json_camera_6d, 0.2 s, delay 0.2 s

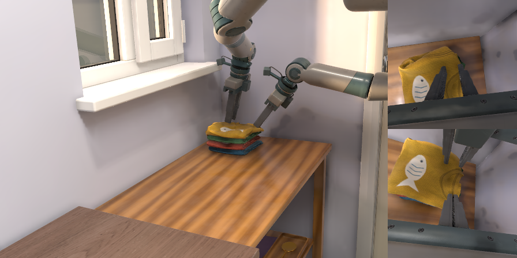R 234 -21 1591, -42 66 62, 47 -42 77, 2. L 137 -42 1630, -13 88 45, 49 -34 81, 30. Base. Camera 1285, -5 -96 -27
{"right": {"position": [0.234, -0.021, 1.591], "rotation": [-0.775, -0.616, 0.138, 0.474, -0.425, 0.771], "gripper": 0.002}, "left": {"position": [0.137, -0.042, 1.630], "rotation": [-0.864, -0.328, 0.383, 0.486, -0.340, 0.805], "gripper": 0.030}, "base": [0.000, 0.000, 0.000]}

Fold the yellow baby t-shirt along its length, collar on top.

{"right": {"position": [0.235, -0.019, 1.592], "rotation": [-0.778, -0.613, 0.140, 0.473, -0.424, 0.772], "gripper": 0.000}, "left": {"position": [0.136, -0.034, 1.628], "rotation": [-0.863, -0.330, 0.383, 0.486, -0.339, 0.805], "gripper": 0.030}, "base": [0.000, 0.000, 0.000]}
